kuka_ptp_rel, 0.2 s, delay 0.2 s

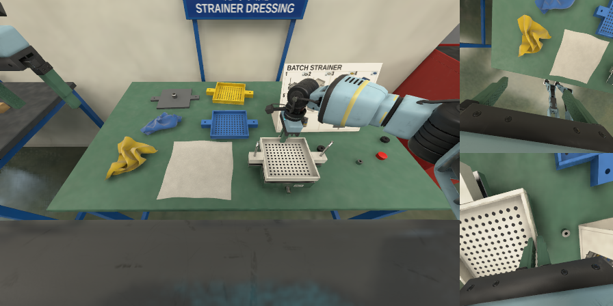R joints 103 34 -99 77 -91 77 -46, 567 -219 90, -1 2 -100, 100 0 -1, 6. L joints 0 128 26 104 125 -84 27, 422 386 376, 0 0 -100, 0 -100 0, 110. Torso joints 465. Base. Head 0 54. Camera 149 0 573, 58 0 -81, 0 -100 0

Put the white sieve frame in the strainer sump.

R: PTP_REL {A1 -0.35, A2 0.02, A3 -0.09, A4 0.00, A5 -0.22, A6 -0.35, A7 0.03}
R: GRIP(0.1)
